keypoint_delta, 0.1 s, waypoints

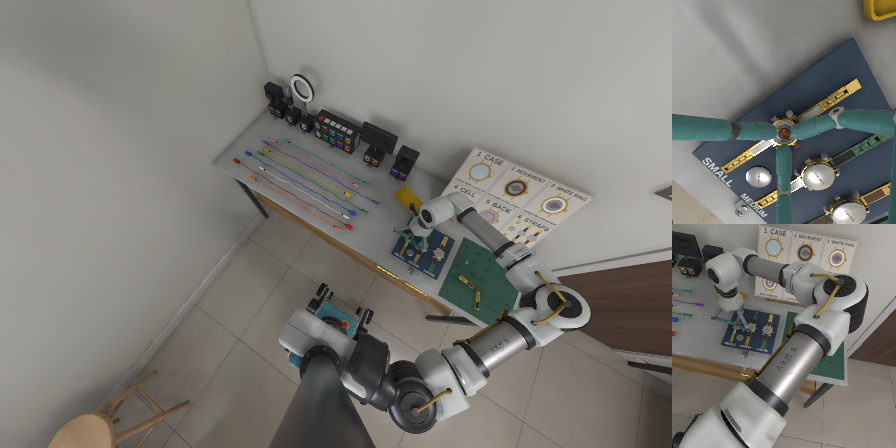R 316 944 294, 0 100 0, 99 0 -14, 16, tips 0 -14 167, 13 7 167, -12 7 167. Base. Camera 952, 0 93 36, 100 1 0

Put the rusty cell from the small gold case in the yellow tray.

R500508501496499499505499499t500500500i500500500m500500500 B500500500
